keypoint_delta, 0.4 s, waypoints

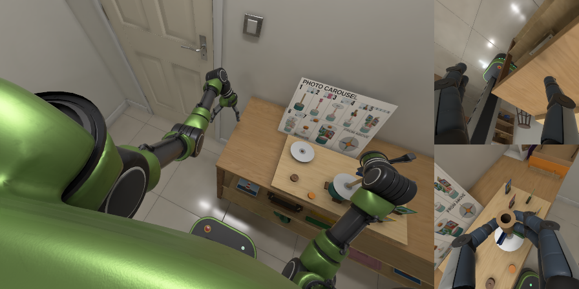R 561 583 222, 72 68 11, 17 -2 -99, 20, tips 0 -19 145, 12 17 147, -12 18 147. L 41 773 586, -12 95 -28, 98 15 10, 126, tips 0 75 145, 12 -74 147, -12 -74 147. Base. Camera 870, 0 87 49, 100 0 0

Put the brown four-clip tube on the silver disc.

R501558502499504480493505508t500508498i500493497m500493498 L500500500 B500500500
